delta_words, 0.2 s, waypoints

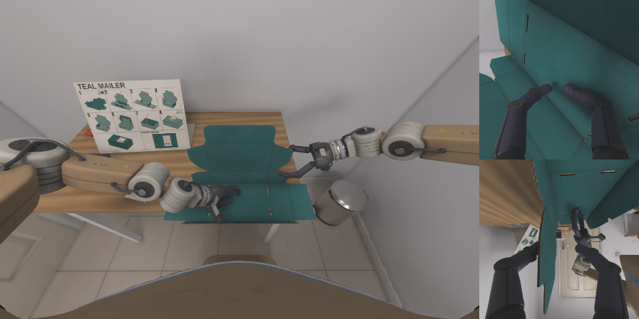R 137 421 312, -88 47 3, -6 -6 -100, 53, tips 0 -35 147, 0 34 146. L -24 551 256, 56 76 33, -66 65 -39, 19, tips 0 15 145, 0 -20 146. Base. Head 0 52. Camera 1435, 0 79 62, 100 0 0

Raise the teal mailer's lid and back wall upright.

R right 6 down 5 near 40 tipaway 10 ccw 10 close 2t500502500i500500500 L left 1 down 7 near 1 tipaway 0 open 24t500525505i500500500 B500500500
